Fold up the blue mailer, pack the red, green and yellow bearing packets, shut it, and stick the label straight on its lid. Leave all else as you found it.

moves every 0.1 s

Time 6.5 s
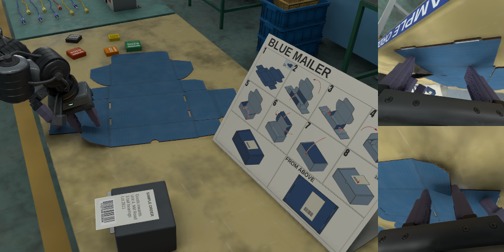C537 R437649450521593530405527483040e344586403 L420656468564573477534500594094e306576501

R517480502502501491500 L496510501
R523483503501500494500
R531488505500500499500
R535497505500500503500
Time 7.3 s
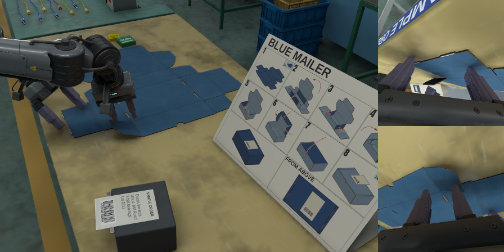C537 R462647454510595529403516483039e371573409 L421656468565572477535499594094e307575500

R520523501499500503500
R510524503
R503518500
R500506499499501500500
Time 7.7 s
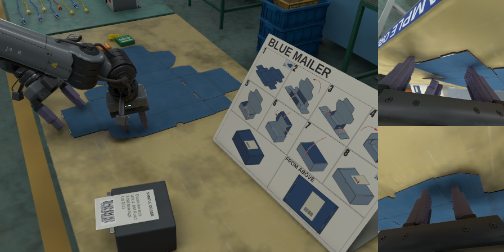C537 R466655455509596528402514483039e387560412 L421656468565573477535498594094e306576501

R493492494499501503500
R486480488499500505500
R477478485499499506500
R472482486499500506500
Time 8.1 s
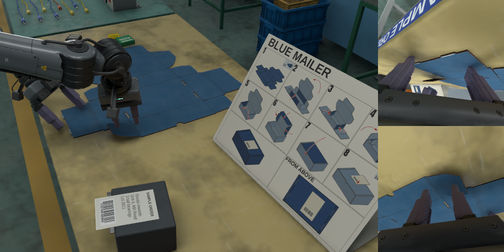C537 R460647450502596527402507483039e378568409 L421656468565573477535498593094e306576501

R467491489499500506500
R464497492499500506500
R475501495499500505500
R490502498
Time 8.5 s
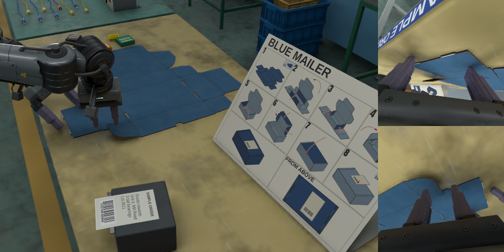C537 R449645447496597526401500483039e367576410 L420656468565573477536498593094e306576501

hold
R498500501500500500461
hold
R498501500
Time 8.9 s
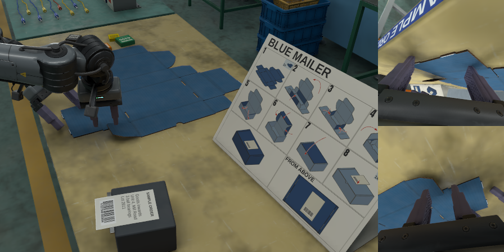C537 R449645447496597525401500483039e367576411 L420656468565573477535498594094e306576501

hold
hold
hold
hold
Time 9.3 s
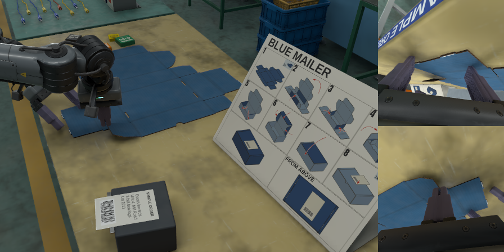C537 R449645447496597526401500483000e367576411 L420656468565573477535498594094e306576501

hold
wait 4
R497502500
R496502500
hold
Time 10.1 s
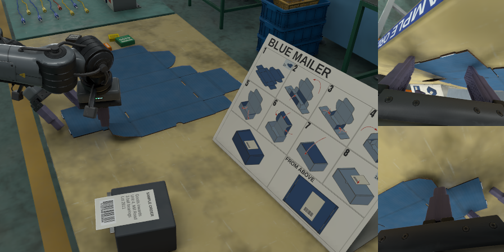C537 R448645447496597525401500483000e367576410 L420656468565573477535498594094e306576501

hold
R496501498502498493540 L493488503
R494501497504496485540 L492468506
R490503497505495483540 L492460517498496502500
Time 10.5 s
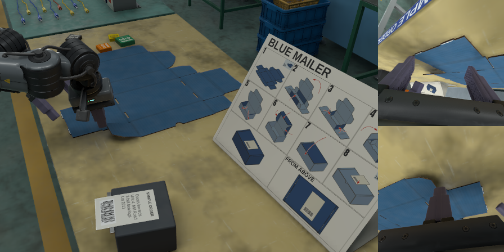C537 R446645446509595529403515480000e360580408 L418647470563574478534499594094e302578504

R495501497505495482540 L491467529499493503500
R496501498505495482540e466513480 L488474538499490504500
R496503499505495482528e469510480 L486481542499487504500
R499505502505496482500 L485485544499486504500
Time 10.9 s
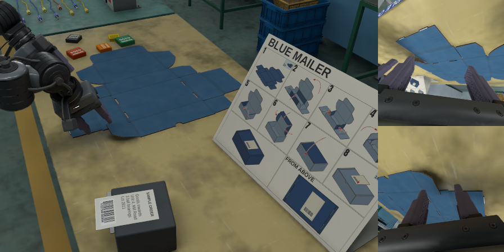C537 R444646445532587537413542475050e345586400 L412636487562577487517502598094e292582511

R503505503505496482500 L486485543500486504500
R505504504505495482500 L486485543500486504500
R504504503505495482500 L486485544500486504500
R504505503505496482500 L485485544500486504500
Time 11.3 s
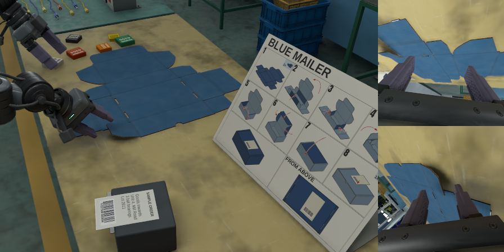C537 R446648447551573546430566473050e338587392 L406629507558581500496503600094e285583515

R504505504504496482500 L486484543499486504500
R504504504504495482500 L486485544499486504500
R504503503505496483500e496501498 L486484544500486504500
R503502502503498490500 L486484543500486504500
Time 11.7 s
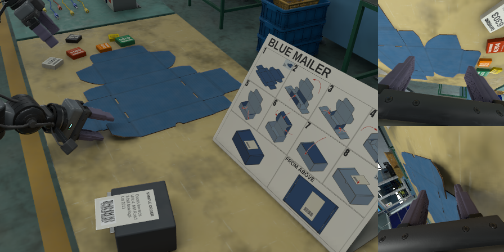C537 R448650448564555554451583474050e335588389 L399622527552585511474503597094e281584516

R500501501501499497500 L486485544500486504500
L486485544500485504500
L486484543500486504500
L485484544500486505500
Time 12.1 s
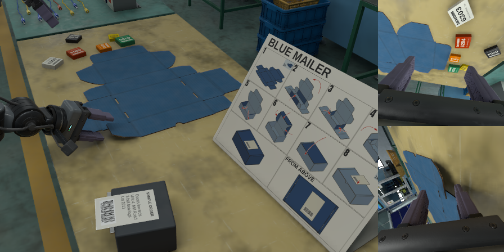C537 R448650448564554554452584474050e335588389 L393615546543588521453501588094e282583518

L487485541499487504500
L492491524500492502500
R500500500
L500500500
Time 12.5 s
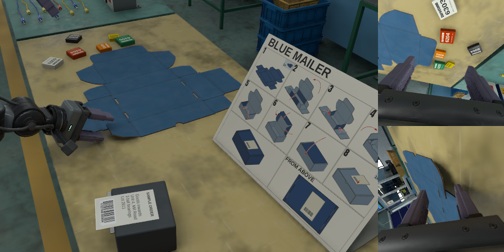C537 R448650448564554554452584474050e335588389 L390612555538589525445500583094e284583520

hold
hold
hold
R501500500
R502499501
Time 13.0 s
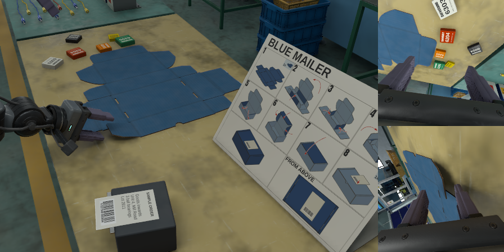C537 R448650448564554554452584474050e335588389 L390612555538589525445500583094e284582520

hold
hold
hold
R506504504
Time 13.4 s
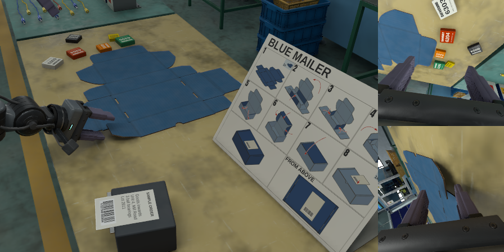C537 R449650449564554554452584474050e335588389 L390612555538589525445500583094e284582520

R512506508500501500500
R515503509
R512502507
R507501504
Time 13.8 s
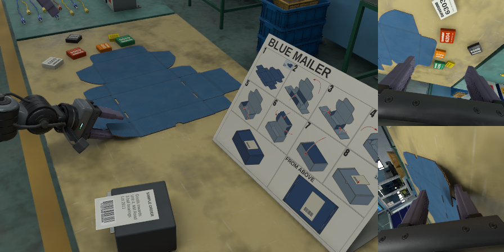C537 R454651452565554554451584474050e341587392 L390612555538589525445500583094e284582520

R504501503500500500460
R502501502500500499460
R501501501500500499460
R500501501501500500460
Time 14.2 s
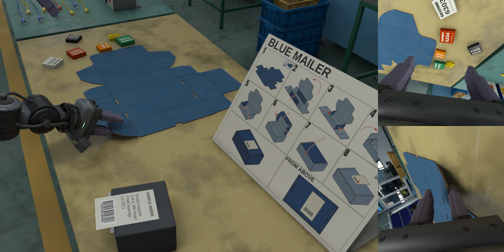C537 R455652452565554554452584474023e342587392 L390612555538589525445500583094e284582520

R500499500501500500470
R500499500 L500500500
hold
hold
hold
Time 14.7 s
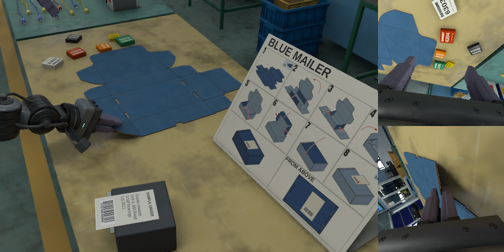C537 R455651452565554554452584475010e342587392 L390612555538589525445500583094e284582520

hold
hold
hold
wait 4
R499502499
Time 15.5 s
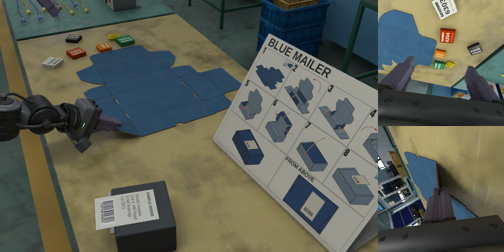C537 R455651452565553554452584475002e342587392 L390612555538589525445500583094e284582520

hold
hold
R494499496496501507500
R490497493493502513500
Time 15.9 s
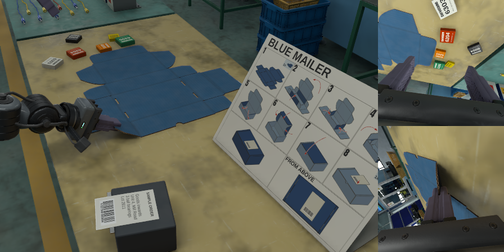C537 R454651452564557552449582473002e341587392 L390612555538589525445500583094e283582520

R487497491493503514500
R486497491494504514500e493501503
R486498491494504514500e496501505
R487498491493503514500e499500504
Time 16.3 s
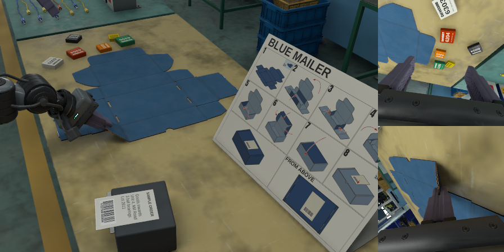C537 R449648448553573543433567469002e339587392 L390612555538589525445500583094e284582520

R487498490493503515500
R487498491494504515500
R487499491494504514500
R487499491494504515500
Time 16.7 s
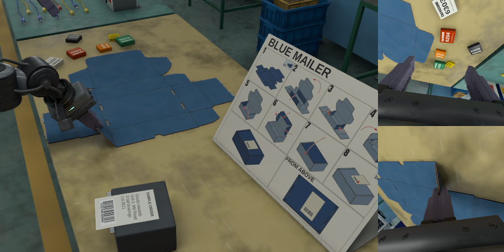C537 R444647444538586533419549468002e340587395 L390612555538589525445500583094e283582520

R488500491494504515500
R489501492495503514500
R492502495497502510500
hold
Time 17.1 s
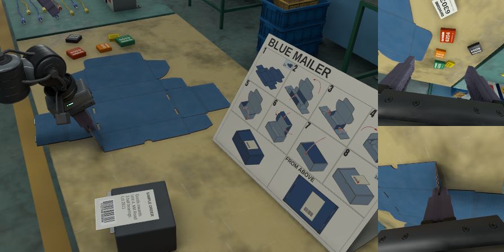C537 R440646441524594526410531469002e343586400 L390612555538589525445500583094e283582520

R497503499
hold
R497503499499500502500
R494503496497502507500
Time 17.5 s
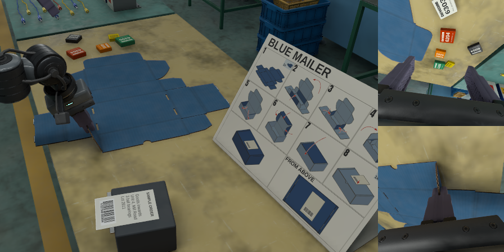C537 R439645441523594525410531469002e343586400 L390612555538589525445500583094e283582520

R490502494496504513500
R486502494496505514500
R484503495496505512500
R483503495497506511500
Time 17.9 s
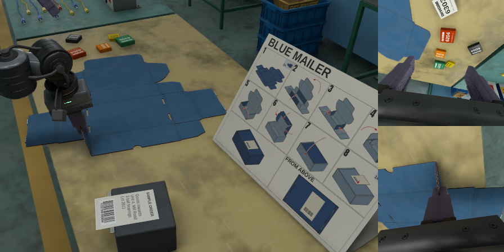C537 R435645439509598519404513474002e345585406 L390612555538589525445500583094e283582520

R481503496497507511500
R473504499498511508500
R466504503499515503500
R468504507499515501500
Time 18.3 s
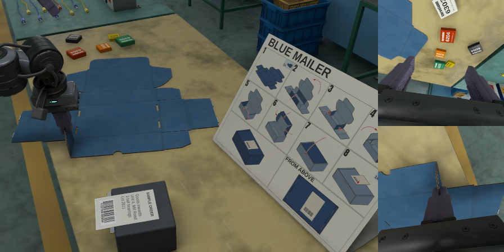C537 R424645438502599517401504491002e337586408 L390612555538589525445500583094e284582520

R477504509499512501500
R482504511499510502500
R482504511499510502500
R482504512500511501500
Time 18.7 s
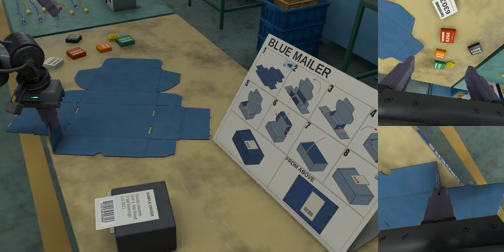C537 R416645443504599516400503508002e329588405 L390612555538589525445500583094e284582520

R483504513500511501500
R485504513499510501500
R485504514499510501500
R485504514500511501500
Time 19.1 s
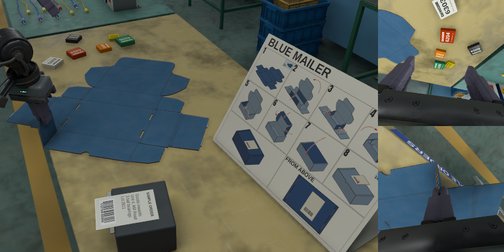C537 R410645448507599515403503525002e324588401 L390612555538589525445500583094e284582520

R486504514500510501500
R487504514500510501500
R487504515500511501500
R488504515500511501500
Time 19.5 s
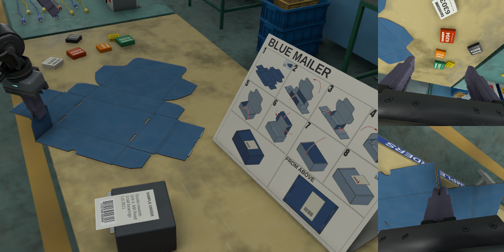C537 R404645455510599514409503540002e323588397 L390612555538589525445500583094e284582520

R489504515500510501500
R489504515500510501500
R489504516500510501500
R490504516500510501500
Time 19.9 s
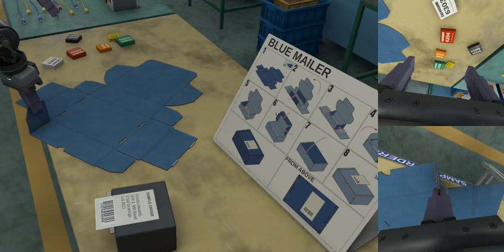C537 R400645461512599512416503555002e326588394 L390612555538589525445500583094e283582520

R491504516500510501500
R492504517500510501500
R492504517501510501500
R492504517501510501500
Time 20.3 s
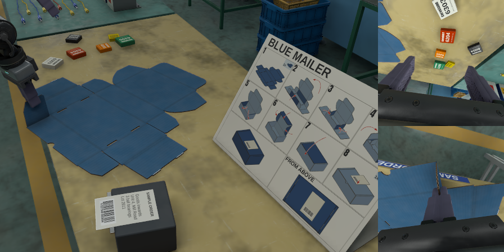C537 R397645468514599510426503568002e330588394 L390612555538589525445500583094e283582520

R493504516501511500500
R494504516501511500500
R495504517501510501500
R496504518501510501500
